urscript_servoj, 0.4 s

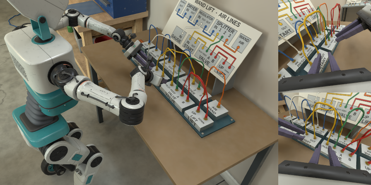R joints 105 78 -117 127 -140 44 63, 539 -297 919, 77 14 -62, 17 -99 0, 30. L joints 90 12 -100 78 -88 26 -2, 578 -168 917, 32 -74 -59, -92 -39 -2, 30. Torso joints 303. Base. Camera -255 -1030 1783, 49 57 -67, 76 -65 0
servoj([1.8412, 1.3604, -2.0446, 2.2196, -2.4472, 0.7650, 1.1013]) # right
rq_move(195) # right
servoj([1.5645, 0.2066, -1.7491, 1.3642, -1.5275, 0.4568, -0.0340]) # left
rq_move(195) # left
set_torso([0.303])
set_base([0.000, 0.000, 0.0000])

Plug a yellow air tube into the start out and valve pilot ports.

servoj([1.8439, 1.3677, -2.0438, 2.2277, -2.4477, 0.7675, 1.0994]) # right
servoj([1.5695, 0.2094, -1.7522, 1.3740, -1.5357, 0.4544, -0.0218]) # left
set_base([-0.027, 0.000, 0.0001])
